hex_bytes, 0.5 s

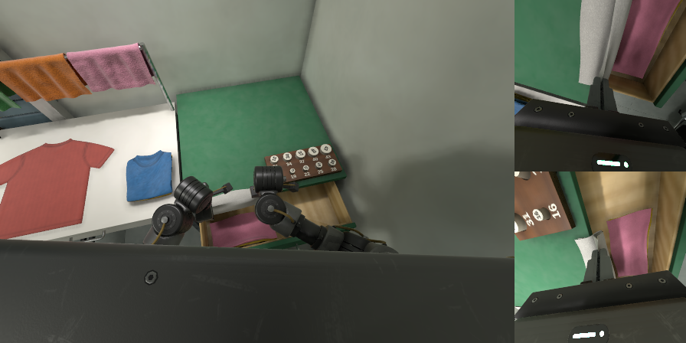R 20 721 291, -4 98 17, 22 18 -96, 2. L -168 721 249, -4 98 18, 22 18 -96, 3. Base. Camera 1563, 0 88 48, 100 0 0

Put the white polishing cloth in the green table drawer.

7FB8BF99676480C7FCF3D8068C799B7418017FFF2C800800800
